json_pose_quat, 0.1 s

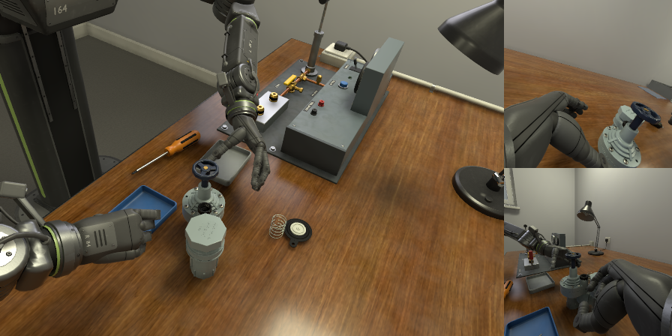R 564 -331 124, -23 68 -69, 78 56 28, 10, tips 15 23 90, 15 54 91, 5 36 62, -9 34 56, -18 33 50. L 615 -137 107, -2 -88 -47, -100 2 0, 81, tips 13 10 103, 18 -89 104, 3 -90 105, -11 -90 102, -24 -88 86. Camera 840 -581 566, -29 69 -67, 87 49 12
{"right": {"position": [0.564, -0.331, 0.124], "rotation": [0.267, -0.373, -0.841, -0.287], "gripper": 0.010, "thumb": [0.015, 0.023, 0.090], "index": [0.015, 0.054, 0.091], "middle": [0.005, 0.036, 0.062], "ring": [-0.009, 0.034, 0.056], "little": [-0.018, 0.033, 0.050]}, "left": {"position": [0.615, -0.137, 0.107], "rotation": [0.368, 0.600, -0.613, 0.360], "gripper": 0.081, "thumb": [0.013, 0.010, 0.103], "index": [0.018, -0.089, 0.104], "middle": [0.003, -0.090, 0.105], "ring": [-0.011, -0.090, 0.102], "little": [-0.024, -0.088, 0.086]}}

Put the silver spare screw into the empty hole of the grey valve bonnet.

{"right": {"position": [0.538, -0.322, 0.119], "rotation": [0.227, -0.299, -0.895, -0.240], "thumb": [0.014, 0.023, 0.090], "index": [0.014, 0.055, 0.092], "middle": [0.005, 0.036, 0.063], "ring": [-0.009, 0.033, 0.056], "little": [-0.017, 0.033, 0.050]}}
